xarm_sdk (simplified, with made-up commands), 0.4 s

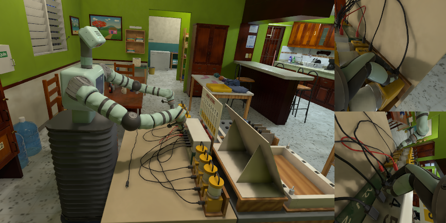R 623 -107 117, 42 0 -91, 0 100 0, 1, tips 14 30 104, 14 49 105, 5 38 53. L 623 304 43, 42 31 -85, 0 94 34, 1, tips 14 -29 104, 13 -48 105, 6 -37 53. Base. Camera 389 -1160 676, 10 92 -37, 99 -8 6
right.set_servo_cartesian([622.8, -107.2, 117.0, -179.9, 25.1, 179.8])
right.set_gripper_position(12)
right.move_thumb(13.6, 29.5, 103.8)
right.move_index(14.2, 48.9, 105.0)
right.move_middle(5.3, 37.7, 53.1)
left.set_servo_cartesian([622.7, 304.4, 42.7, 157.9, 23.4, 171.1])
left.set_gripper_position(13)
left.move_thumb(14.4, -29.1, 104.1)
left.move_index(13.3, -48.5, 105.4)
left.move_middle(5.8, -37.4, 53.0)
base.move(0.0, 0.0, 0.0)

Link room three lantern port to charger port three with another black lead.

right.set_servo_cartesian([622.0, -106.7, 117.4, -180.0, 25.0, 179.9])
right.set_gripper_position(37)
right.move_thumb(13.8, 27.2, 104.0)
right.move_index(14.2, 51.2, 105.2)
right.move_middle(5.3, 37.2, 53.7)
left.set_servo_cartesian([622.1, 303.7, 42.7, 158.0, 23.3, 171.1])
left.set_gripper_position(40)
left.move_thumb(14.9, -26.9, 104.2)
left.move_index(13.1, -50.8, 105.8)
base.move(-0.5, 0.0, 0.0)
